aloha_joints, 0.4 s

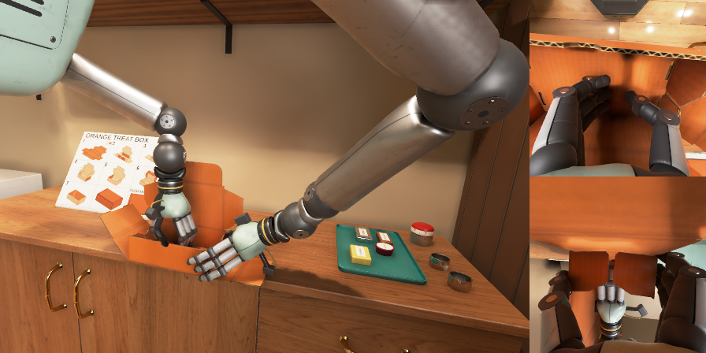R joints 51 55 -100 91 -10 26 -58, 460 -129 34, 13 85 -51, -99 8 -12, 123, tips 0 -80 142, 23 63 147, 0 60 147, -23 64 149. L joints 77 5 -113 78 -63 -7 69, 487 -6 20, 0 -1 -100, 7 100 -1, 21, tips 0 20 143, 23 -19 145, 0 -19 146, -23 -20 146. Torso joints 833. Base. Camera -112 -347 354, 96 17 -21, 19 -98 6
[1.349, 0.088, -1.975, 1.353, -1.103, -0.126, 1.208, 0.17, 0.000, 0.020, 0.143, 0.023, -0.019, 0.145, 0.000, -0.019, 0.146, -0.023, -0.020, 0.146, 0.892, 0.966, -1.747, 1.589, -0.182, 0.458, -1.020, 0.98, 0.000, -0.080, 0.142, 0.023, 0.063, 0.147, 0.000, 0.060, 0.147, -0.023, 0.064, 0.149, 0.833, 0.000, 0.000, 0.000]

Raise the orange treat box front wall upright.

[1.338, 0.083, -1.985, 1.342, -1.099, -0.127, 1.202, 0.20, 0.000, 0.021, 0.144, 0.023, -0.021, 0.146, 0.000, -0.021, 0.146, -0.023, -0.022, 0.147, 0.884, 0.964, -1.732, 1.573, -0.175, 0.497, -0.991, 0.86, 0.000, -0.075, 0.145, 0.023, 0.054, 0.147, 0.000, 0.057, 0.147, -0.023, 0.073, 0.147, 0.833, 0.000, 0.000, 0.000]
